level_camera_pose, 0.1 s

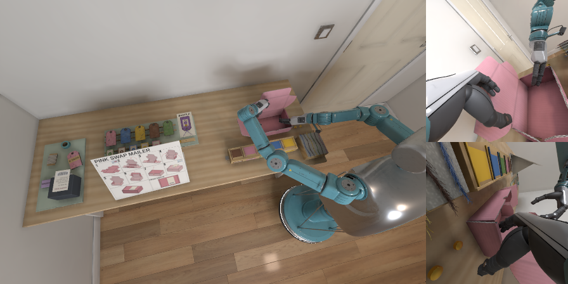R 520 1095 661, -12 79 60, -98 -2 -18, 94, tips 15 -4 125, 21 105 124, 4 104 126. L 311 977 647, 25 93 26, -64 36 -68, 57, tips 15 -10 124, 21 -82 125, 4 -83 125. Base. Camera 1151, 2 91 41, 100 -2 0
R630774415488579560402498482094t500500500i500500500m500500500 L578744412525593526436536432057t500500500i500500500m500500500 B500500500

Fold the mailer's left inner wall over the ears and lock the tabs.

R630769414486574566402498482096t500492499m500502500 L578745412526593527435537433056
